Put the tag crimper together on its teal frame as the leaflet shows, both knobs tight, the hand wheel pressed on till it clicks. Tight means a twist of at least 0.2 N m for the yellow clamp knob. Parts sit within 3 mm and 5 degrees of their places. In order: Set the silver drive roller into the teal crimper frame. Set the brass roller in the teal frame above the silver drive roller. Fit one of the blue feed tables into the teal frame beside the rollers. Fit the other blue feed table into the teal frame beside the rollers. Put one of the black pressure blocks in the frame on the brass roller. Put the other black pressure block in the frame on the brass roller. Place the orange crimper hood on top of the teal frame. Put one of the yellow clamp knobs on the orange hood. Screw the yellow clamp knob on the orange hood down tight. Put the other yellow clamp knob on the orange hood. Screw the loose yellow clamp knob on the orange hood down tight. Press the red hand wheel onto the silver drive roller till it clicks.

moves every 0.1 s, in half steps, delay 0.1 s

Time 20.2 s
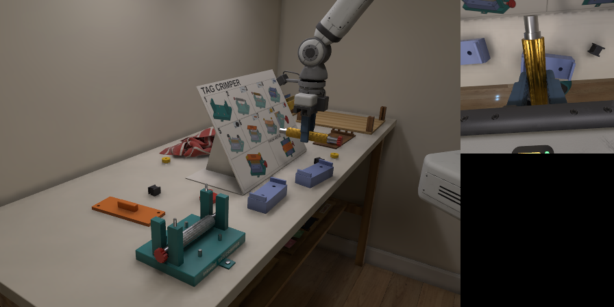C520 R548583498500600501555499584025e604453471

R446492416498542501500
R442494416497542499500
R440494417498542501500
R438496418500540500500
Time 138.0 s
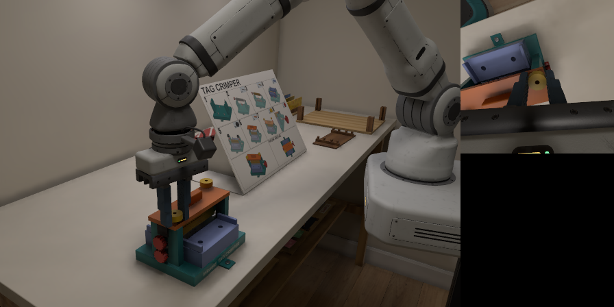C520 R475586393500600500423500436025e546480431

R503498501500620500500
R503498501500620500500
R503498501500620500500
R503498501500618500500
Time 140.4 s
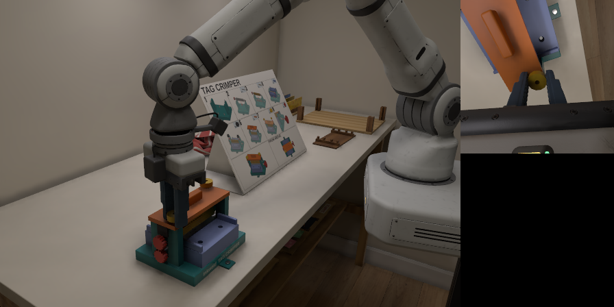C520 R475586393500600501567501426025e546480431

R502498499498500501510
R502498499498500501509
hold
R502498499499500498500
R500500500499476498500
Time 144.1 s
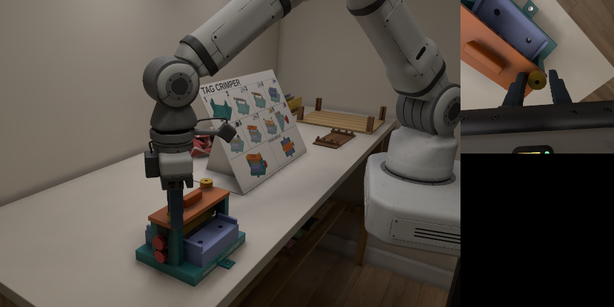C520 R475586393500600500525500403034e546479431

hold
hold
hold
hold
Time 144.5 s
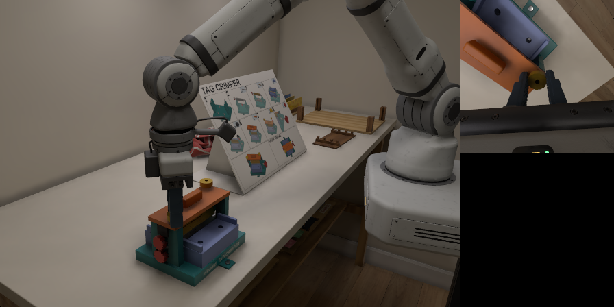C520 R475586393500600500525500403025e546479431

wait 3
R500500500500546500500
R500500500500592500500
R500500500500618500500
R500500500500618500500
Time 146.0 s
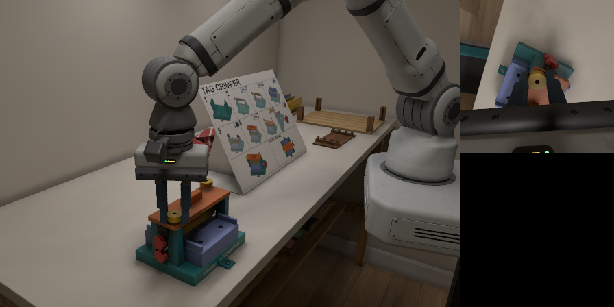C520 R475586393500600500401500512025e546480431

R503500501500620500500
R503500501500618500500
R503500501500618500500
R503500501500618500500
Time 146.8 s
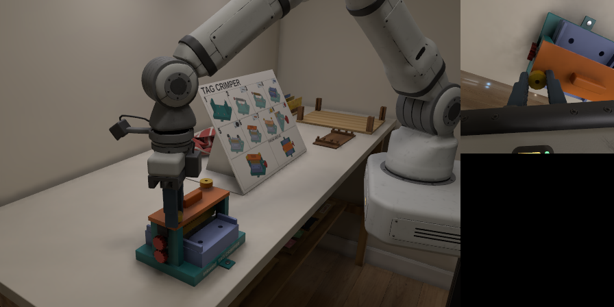C520 R475586393500600500521500598025e546480431

R504498500500618500500
R502498499500618500500
R503498501500620500500
R503498501500620500500
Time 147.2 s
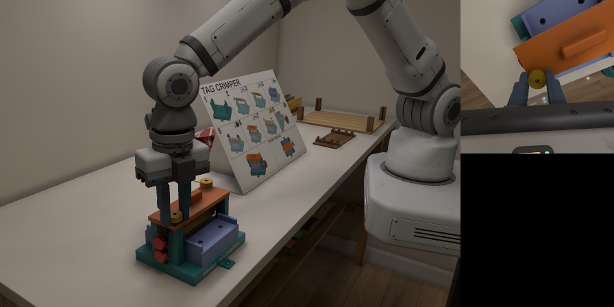C520 R475586393500600500586500551024e546480431

R503498501500620500500
R503498501500618500500
R503498501500618500500
R503498501498612501500
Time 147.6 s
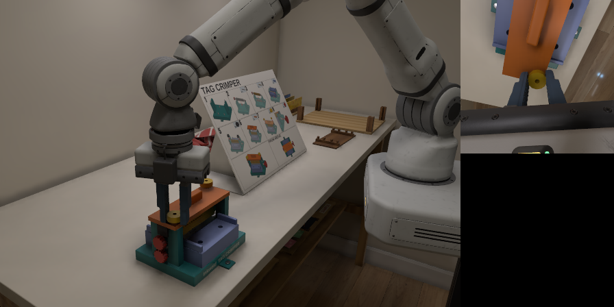C520 R475586393500600501596500471024e546480431

R503498501498574501500
R503498501500530500500
hold
hold
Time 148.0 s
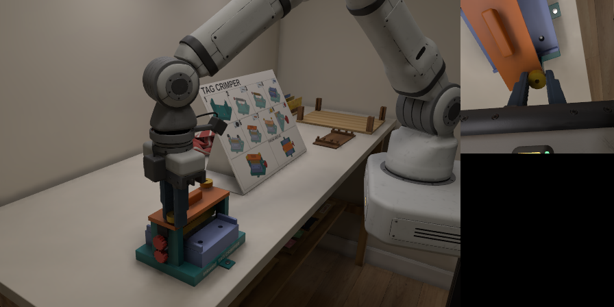C520 R475586393499600500568500426024e546479431

R503498501500500500510
hold
hold
hold
R500500500500492500500
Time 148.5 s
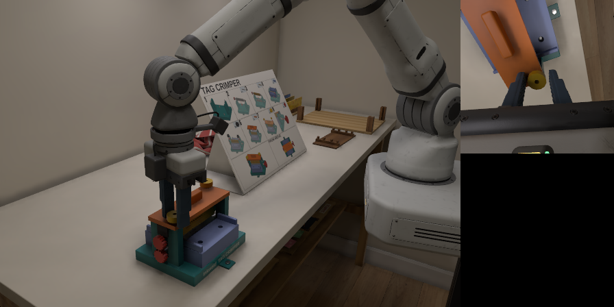C520 R475586393499600500567500426034e546479431

R500500500500454500500
R500500500500412500500
R500500500500386500500
R500500500500382500500
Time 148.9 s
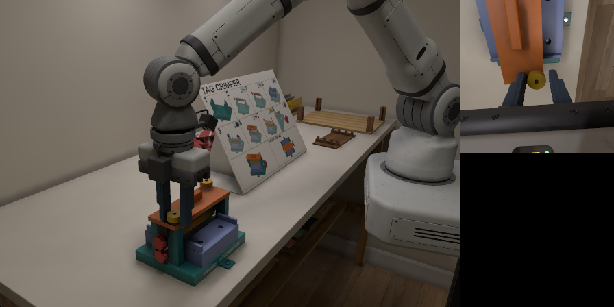C520 R475586393500600500591500458034e546479431

R500500500500380500500
R500500500500380500500
R500500500500382500500
R500498500500382500500
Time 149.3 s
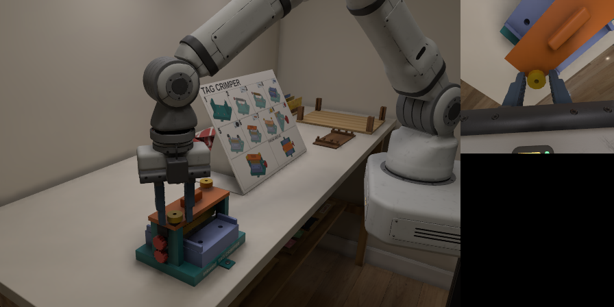C520 R475586393500600500592500539034e546479431

R500498500500382500500
R500498500501380502500
R500500500501380502500
R502500499500382500500
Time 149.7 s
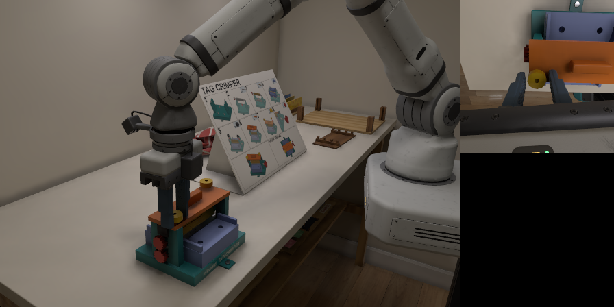C520 R475586393499600500534500594034e546479431

R500500500502382499500
R500500500500382500500
R500500500500380500500
R501500502500382500500
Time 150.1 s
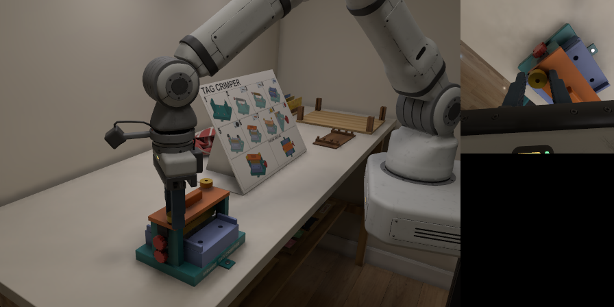C520 R475586393500600500454500589034e546479431

R500500500500382500500
R500500500500382500500
R500498500500380500500
R500498500501380502500
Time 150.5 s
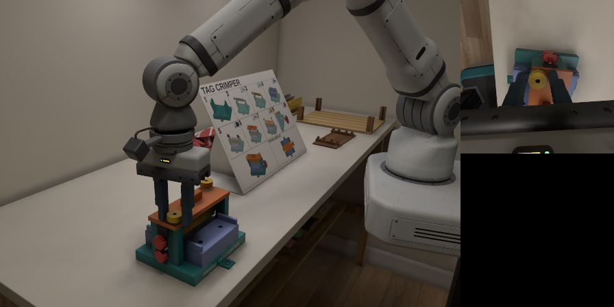C520 R475586393500600500404500526034e546480431

R500498500501382502500
R502500499500382500500
R500500500500382500500
R500500500500380500500
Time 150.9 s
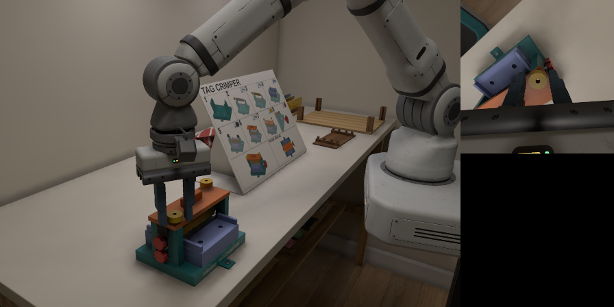C520 R475586393500600500415500447034e546479431

R500500500500380500500
R500500500500382500500
R500500500500382500500
R501498502500388500500
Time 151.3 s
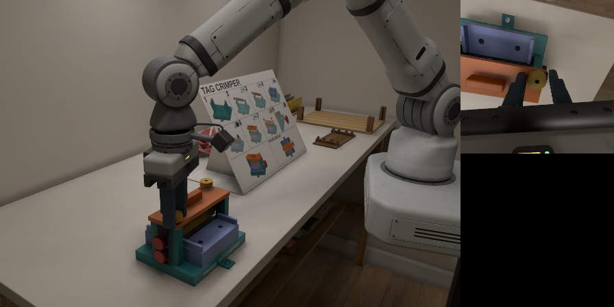C520 R475586393500600500482500402034e546480431

R500498500500426500500
R500500500
hold
R502500499500500500480
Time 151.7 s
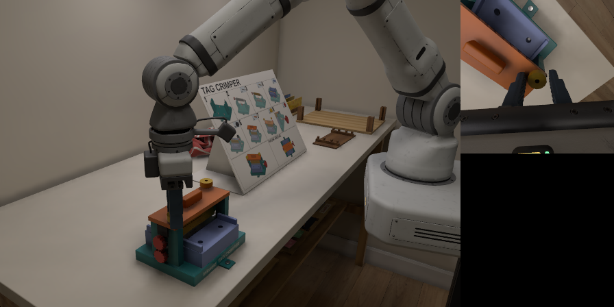C520 R475586393500600500525500403034e546480431

hold
hold
hold
hold
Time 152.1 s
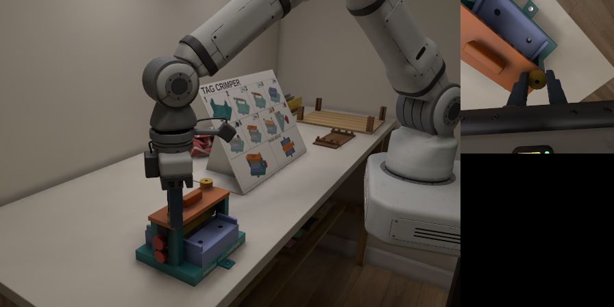C520 R475586393500600500525500403026e546480431

hold
R500500500500546500500
R500500500500592500500
R500500500500618500500
R500500500500618500500
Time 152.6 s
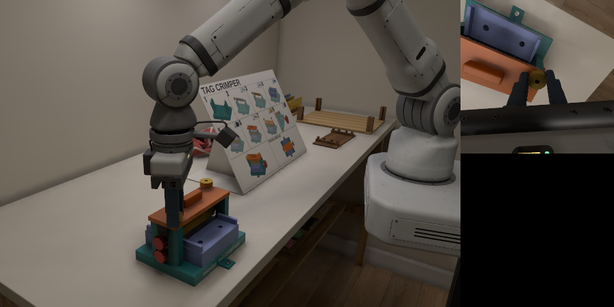C520 R475586393500600500485500401026e546480431

R500500500500620500500
R501500502500620500500
R501498502500620500500
R501498502500618500500
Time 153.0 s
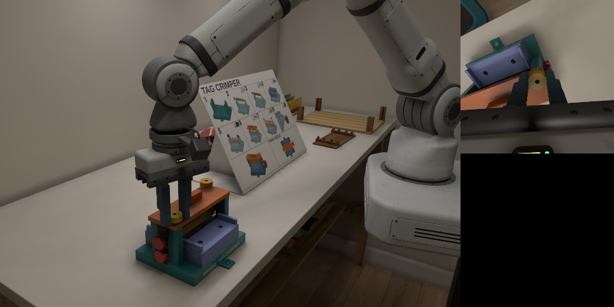C520 R475586393500600500417500444026e546480431

R501498502500618500500
R501498502500618500500
R501498502500620500500
R503498501500620500500
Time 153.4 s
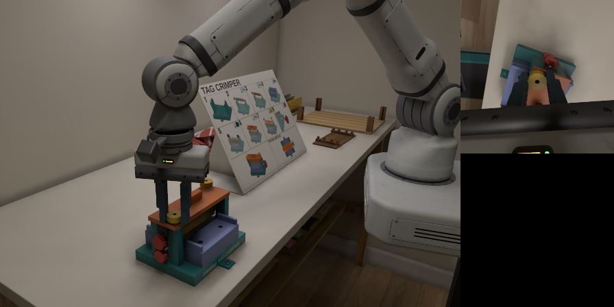C520 R475586393500600500403500523026e546480431

R503498501500620500500
R503498501500618500500
R503498501500618500500
R503498501500618500500
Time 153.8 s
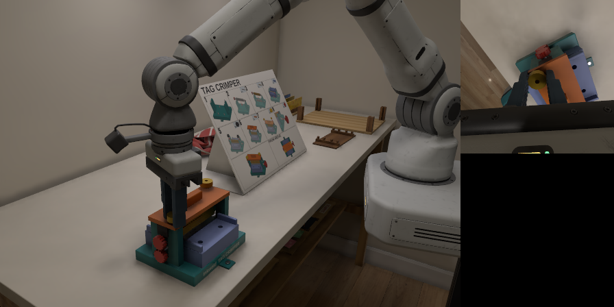C520 R475586393500600500451500587026e546480431

R503498501500620500500
R503498501500620500500
R504498500500620500500
R504498500500618500500
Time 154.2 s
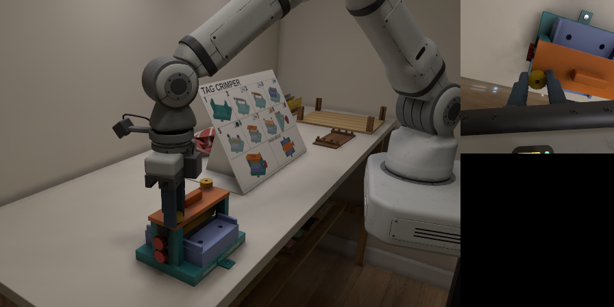C520 R475586393500600500532500595026e546480431

R504498500500618500500
R504498500500618500500
R503498498500620500500
R503498498500620500500
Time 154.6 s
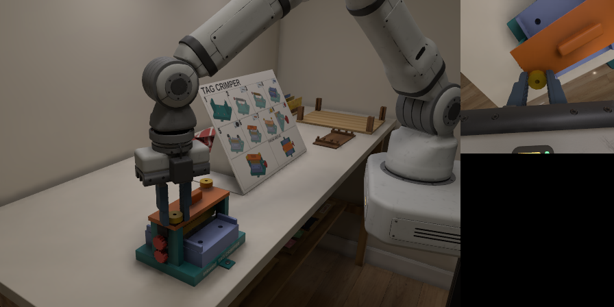C520 R475586393500600500591500541026e546480431

R502498499500618500500
R502498499500618500500
R502498499500620500500
R502498499500612500500
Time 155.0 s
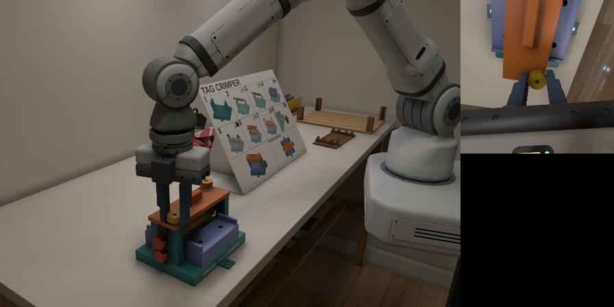C520 R475586393500600501592500461026e546480431

R502498499500572500500
R502498499500530500500
hold
hold
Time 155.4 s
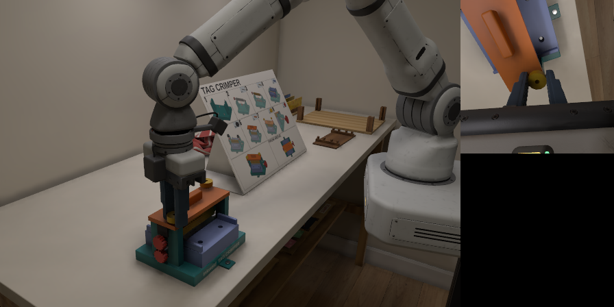C520 R475586393500600501567500426026e546480431

R502498499500500500510
R502498499500500500508
hold
hold
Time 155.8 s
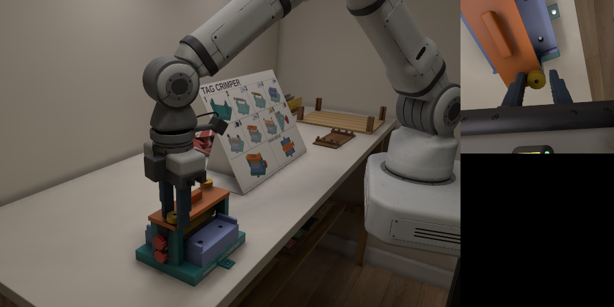C520 R476586393500600501567500426034e546480431

R498500501500492500500
R500500500500456500500
R500500500500416500500
R500500500500392500500
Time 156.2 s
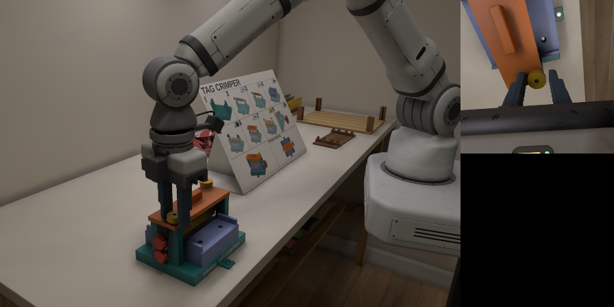C520 R475586393500600501580500440034e546480431

R500498500500386500500
R500498500500386500500
R500500500500386500500
R500500500500386500500
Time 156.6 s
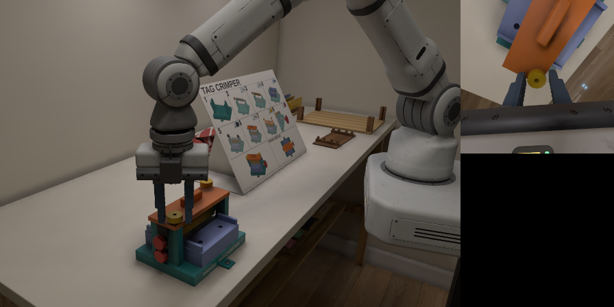C520 R475586393500600501599500514034e546479431

R501500502500386500500
R501498502500388500500
R500500500500388500500
R500500500500386500500
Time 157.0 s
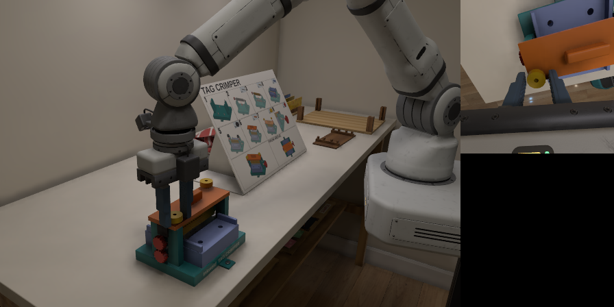C520 R475586393499600500560500580034e546479431

R500500500500386500500
R500498500500386500500
R500500500500386500500
R500500500500386500500
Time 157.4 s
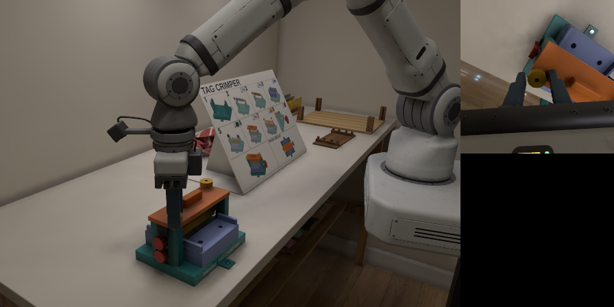C520 R475586393500600500485500599034e546479432

R500500500500388500500
R500498500500388500500
R500500500501386502500
R500500500501386502500
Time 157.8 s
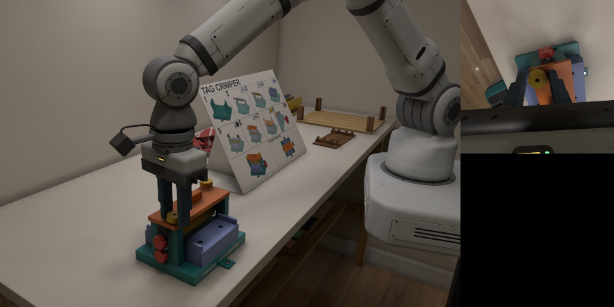C520 R475586393500600500419500559034e546479432

R502500499500386500500
R502500499500386500500
R500500500500394500500
R500498500501430502500
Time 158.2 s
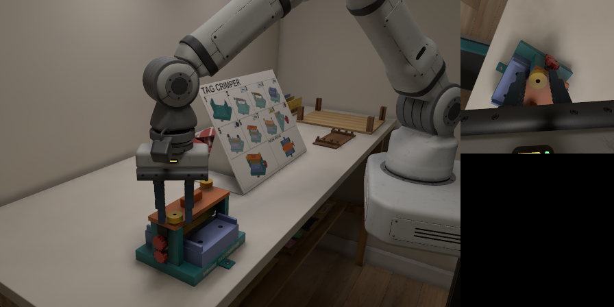C520 R475586393500600500401500484034e546479431

hold
hold
R501500502500500500480
hold
R500500500
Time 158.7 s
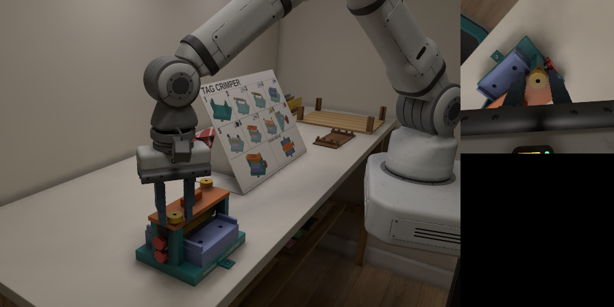C520 R475586393499600500407499463034e546479431

hold
hold
hold
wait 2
R503500501500544500500
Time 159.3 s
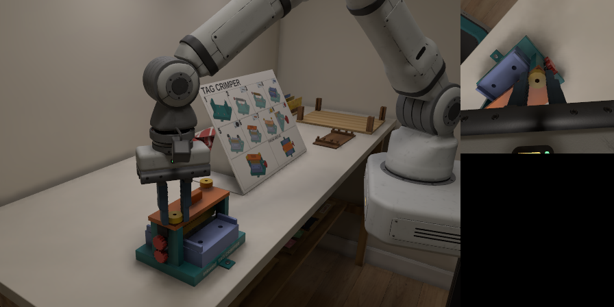C520 R475586393499600500407499463024e546479431

R503500501500590500500
R503500501499614498500
R503500501499616498500
R503500501499616498500
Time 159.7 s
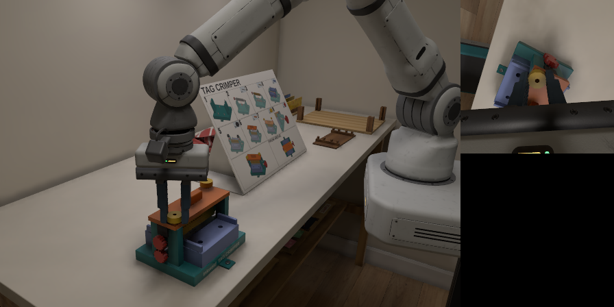C520 R475586393499600500401499510024e546479431

R503500501499616498500
R503498501499616498500
R503498501499616498500
R503498501497616499500
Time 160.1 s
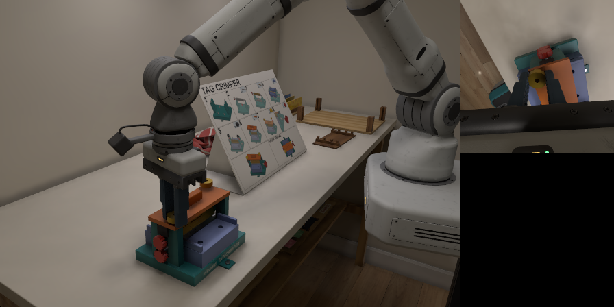C520 R475586393499600501438499578024e546479431

R503498501497616499500
R503498501497616499500
R503498501500616500500
R503498501498616501500
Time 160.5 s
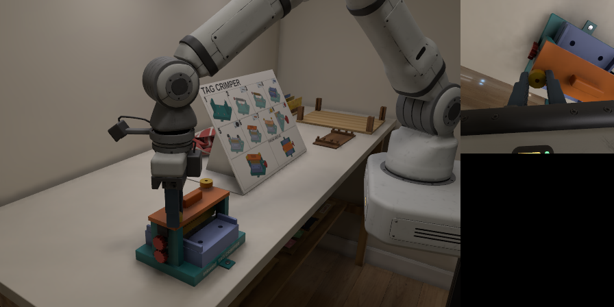C520 R475586393500600501513499599024e546480431

R503498501498616501500
R503498501498616501500
R503498501498616501500
R503498501498616501500
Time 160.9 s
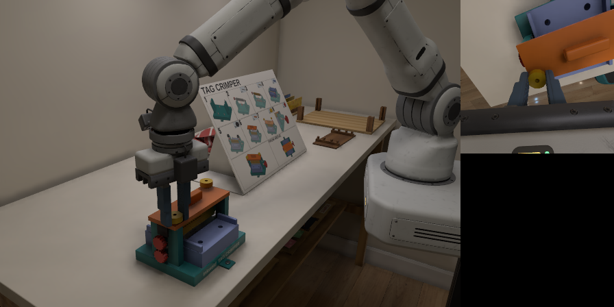C520 R475586393500600501580500561024e546480431

R503498501498610501500
R503498501500574500500
R503498501500534500500
hold
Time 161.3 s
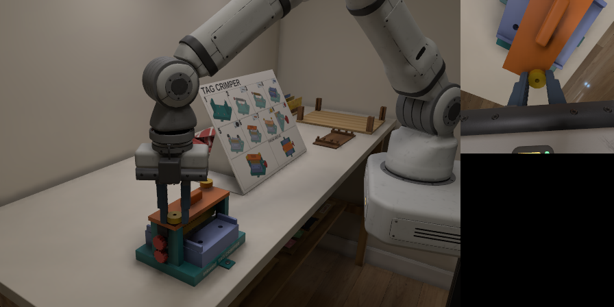C520 R475586393500600500600500498024e546480431

hold
R503498501500504500510
hold
hold
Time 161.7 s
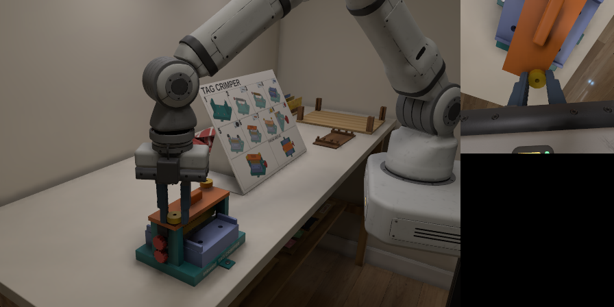C520 R475586393500600500600500495026e546480431

hold
R499496503
R502476512498496497500
R503458526495488491532
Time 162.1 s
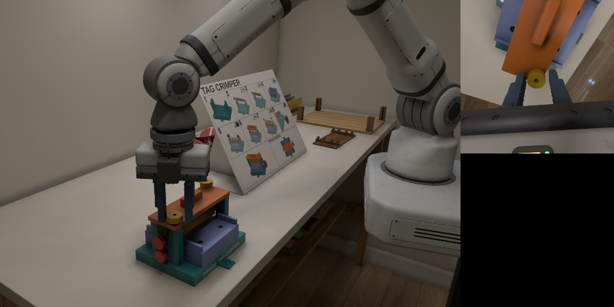C520 R475586393500600500600500494034e546479431

R507464546492480486500
R509484561491472480500
R510502572490468478500
R509506573487466477500
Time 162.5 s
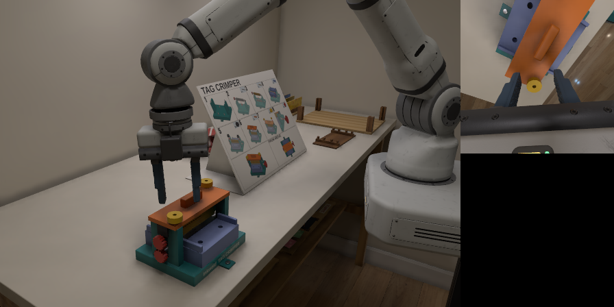C520 R477580402509600496599491506053e547477437

R511506574486468478500
R510504572484468479500
R510504572482468480500
R510504572480468481500
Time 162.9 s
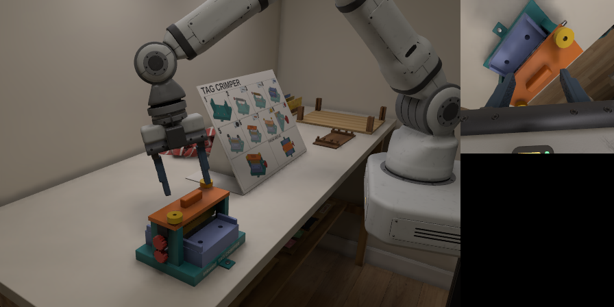C520 R479581416525596491593479530066e542478445

R510504572480468481500
R510504572480470481500
R509504570479470482500
R510504572477470483500
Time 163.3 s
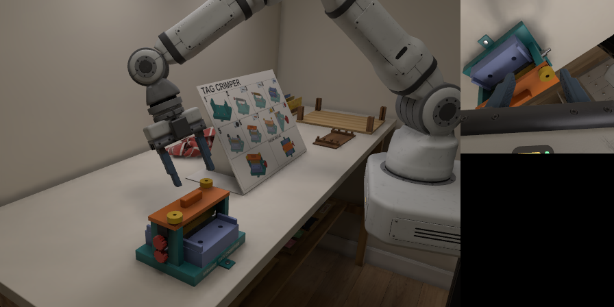C520 R481582431540590485580473553066e537482454

R510504572476472481500
R510504572474472482500
R510504572472474483500
R510502572473474485500
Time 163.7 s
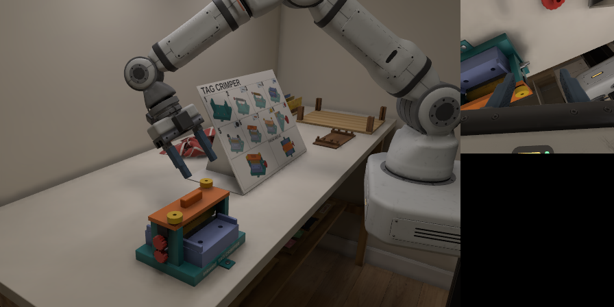C520 R483582446555581479565475572066e531487462

R509502573473474485500
R508506569471476484500
R508518555469478485500
R508532539470480487500
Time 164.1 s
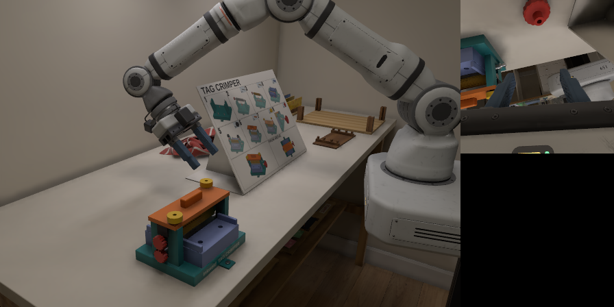C520 R485583460567570475548485586066e526495471

R505552518474482487500
R503566505478486489500
R502568499487492493500
R502556499
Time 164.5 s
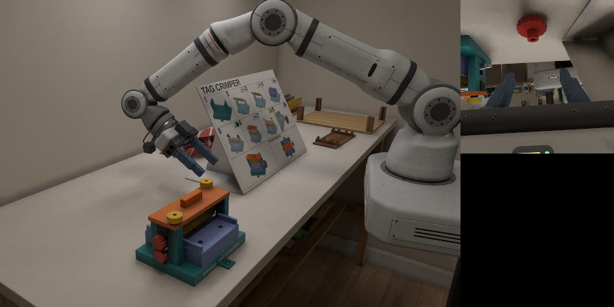C520 R486593465576558471536498593066e519508475

R502534499
R500514500
hold
hold
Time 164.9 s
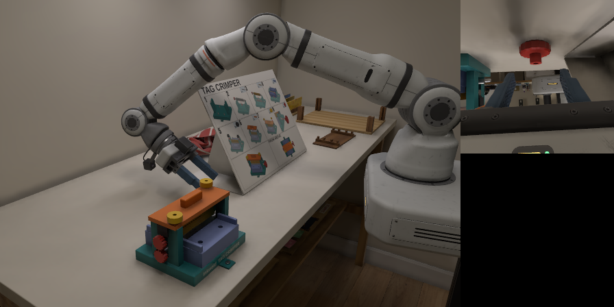C520 R486601465577557471535500594066e517514475

hold
hold
R500498500
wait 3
R503518498
R505538497
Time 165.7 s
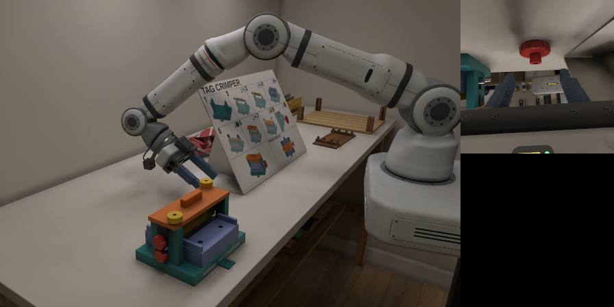C520 R486601465577557471535500594066e517514475

R505548497
R503542498
R503526498
hold
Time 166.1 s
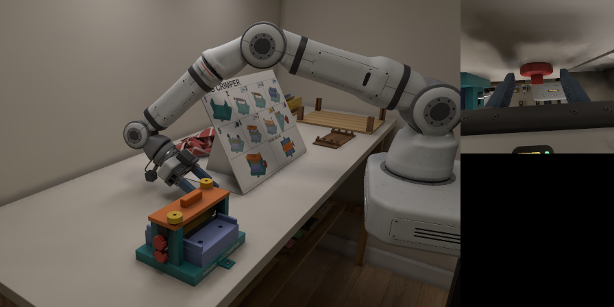C520 R487609465577557471535500594066e515518475

hold
R500498500500500500460
R500500500500500500460
R500500500500500500460
R500500500500500500460
